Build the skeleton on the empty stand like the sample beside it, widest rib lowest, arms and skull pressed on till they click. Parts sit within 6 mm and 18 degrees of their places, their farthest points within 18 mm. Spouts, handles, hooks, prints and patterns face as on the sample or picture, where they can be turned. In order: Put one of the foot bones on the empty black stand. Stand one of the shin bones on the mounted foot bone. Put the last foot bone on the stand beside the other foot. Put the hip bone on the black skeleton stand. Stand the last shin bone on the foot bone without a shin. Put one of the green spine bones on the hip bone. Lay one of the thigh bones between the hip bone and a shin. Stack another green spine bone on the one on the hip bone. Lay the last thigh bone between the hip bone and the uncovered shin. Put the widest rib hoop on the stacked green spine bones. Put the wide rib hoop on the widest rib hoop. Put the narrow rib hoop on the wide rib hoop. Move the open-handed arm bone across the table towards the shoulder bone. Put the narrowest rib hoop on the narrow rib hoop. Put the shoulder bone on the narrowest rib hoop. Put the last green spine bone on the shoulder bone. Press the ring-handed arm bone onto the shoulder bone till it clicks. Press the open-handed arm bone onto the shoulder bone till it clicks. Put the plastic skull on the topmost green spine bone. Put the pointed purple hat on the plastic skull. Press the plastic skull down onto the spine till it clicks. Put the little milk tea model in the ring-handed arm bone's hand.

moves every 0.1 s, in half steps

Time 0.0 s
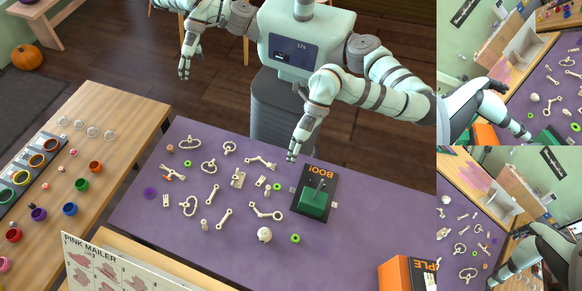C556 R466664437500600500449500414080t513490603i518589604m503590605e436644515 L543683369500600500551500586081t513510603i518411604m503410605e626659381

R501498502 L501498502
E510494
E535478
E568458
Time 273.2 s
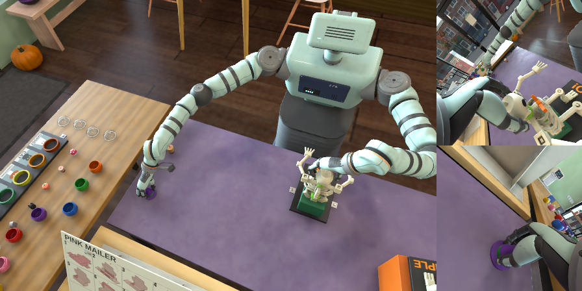C556 R411769379500600500435500424023t513522606i519557607m502559607e467715458 L566711361501600500593499462054t514498605i518430605m503431605e647702368

L503494501
L503482501
L504468500
L504462500501500502500
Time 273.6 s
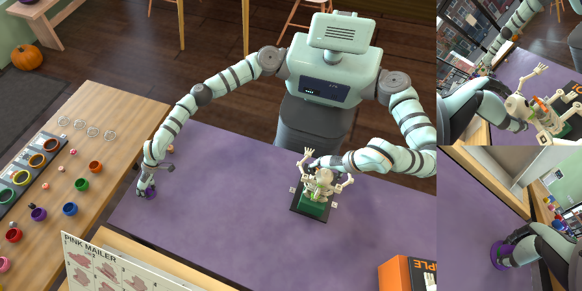C556 R410769379500600500435500424023t513522606i519557607m502559607e467715458 L567707360501600500593499462057t514496605i518426605m503426605e646700368

L503464503
L503476501
L503486501
hold
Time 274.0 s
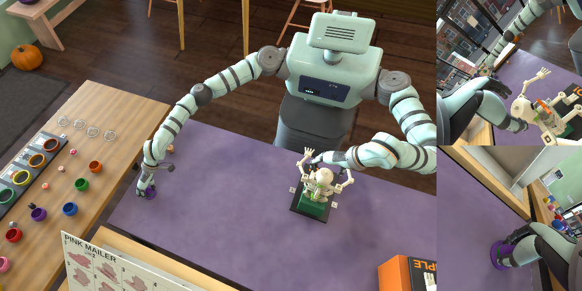C556 R410769379500600500435500424023t513522606i519557607m502559607e467715458 L567702360500600500593500462057t514496605i518426605m503426605e645697368

hold
hold
Lt499496499i500506500m500506500
L501498502t499491499i500512500m500511500
Lt499489500i500513500m500512500
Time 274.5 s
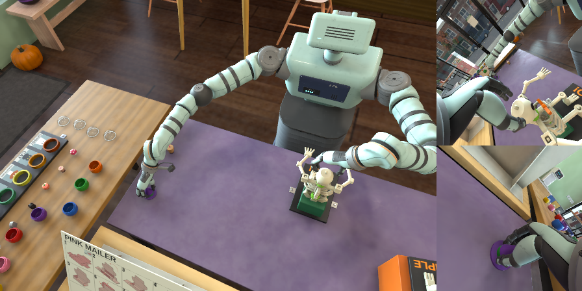C556 R410769379500600500435500424023t513522606i519557607m502559607e467715458 L567702360500600500593500462044t513490604i518434605m503434605e645697368

Lt500488500i500512500m500512500
L501498502t500489500i500512500m500512500
L501498502499500503500t500490500i500505500m500505500
Lt500491500i500505500m500505500
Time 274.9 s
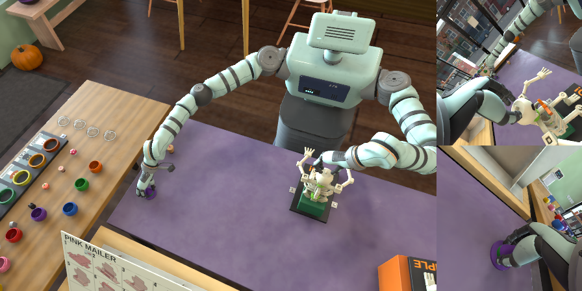C556 R410769379500600500435500424023t513522606i519557607m502559607e467715458 L566702360500600500593500462019t513477605i518446605m503445605e645697368

L503498501t500499500m500502500
Lt501496498i500507498m500504499
L501500502t500499500i500501500m500501500
Lt500495499i500502499
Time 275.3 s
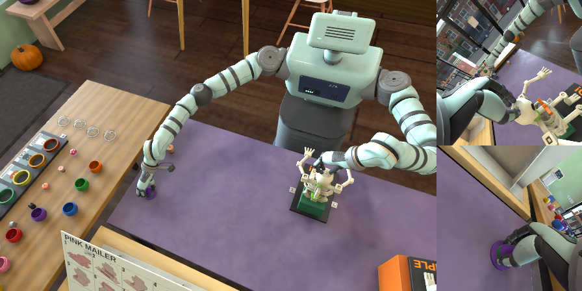C556 R410769379500600500435500424023t513522606i519557607m502559607e467715458 L566703360499600500593500462012t513474604i518451604m503448605e645697368

Lt500492498i500503499m500502499
L503500501t500501500i500499500m500500501
L503504501t500499500i500501500m500501500
L501506502t500499500i500501500m500501500
